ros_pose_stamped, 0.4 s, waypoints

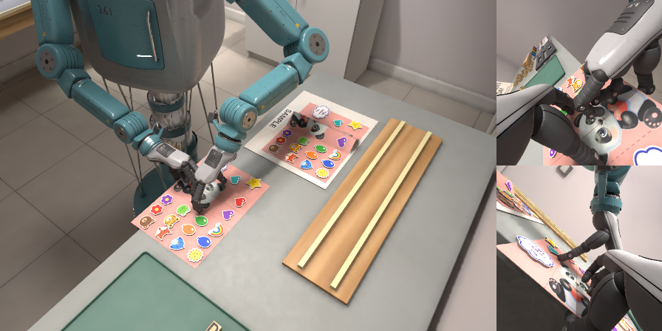R 341 256 -2, 15 47 -87, 27 83 49, 30, tips 16 16 107, 16 78 108, 6 43 74. L 361 315 15, 1 0 -100, -95 30 -1, 93, tips 15 7 124, 21 -100 125, 4 -102 125. Base. Camera 915 604 781, -65 -22 -73, -32 95 0
right_pose: {position: {x: 0.3413, y: 0.2555, z: -0.0016}, orientation: {x: 0.150, y: 0.955, z: 0.252, w: 0.040}}
right_gripper: {position: 0.0298}
right_thumb: {thumb_x: 0.0164, thumb_y: 0.0158, thumb_z: 0.1069}
right_index: {index_x: 0.0162, index_y: 0.0778, index_z: 0.1078}
right_middle: {middle_x: 0.0062, middle_y: 0.0435, middle_z: 0.0739}
left_pose: {position: {x: 0.3606, y: 0.3152, z: 0.0146}, orientation: {x: -0.593, y: 0.805, z: -0.002, w: 0.002}}
left_gripper: {position: 0.0934}
left_thumb: {thumb_x: 0.0149, thumb_y: 0.0075, thumb_z: 0.1237}
left_index: {index_x: 0.0211, index_y: -0.1001, index_z: 0.1254}
left_middle: {middle_x: 0.0042, middle_y: -0.1019, middle_z: 0.1248}
base: {forward: 0.0000, left: 0.0000, turn_left: 0.000}

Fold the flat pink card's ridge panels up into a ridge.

right_pose: {position: {x: 0.3408, y: 0.2554, z: 0.0223}, orientation: {x: 0.149, y: 0.955, z: 0.252, w: 0.040}}
right_thumb: {thumb_x: 0.0163, thumb_y: 0.0157, thumb_z: 0.1068}
right_index: {index_x: 0.0162, index_y: 0.0779, index_z: 0.1077}
right_middle: {middle_x: 0.0062, middle_y: 0.0435, middle_z: 0.0740}
left_pose: {position: {x: 0.3602, y: 0.3154, z: 0.0138}, orientation: {x: -0.593, y: 0.805, z: 0.000, w: 0.000}}
left_gripper: {position: 0.0643}
left_thumb: {thumb_x: 0.0149, thumb_y: -0.0035, thumb_z: 0.1247}
left_index: {index_x: 0.0211, index_y: -0.0814, index_z: 0.1255}
left_middle: {middle_x: 0.0042, middle_y: -0.0822, middle_z: 0.1249}
base: {forward: 0.0001, left: 0.0000, turn_left: 0.000}
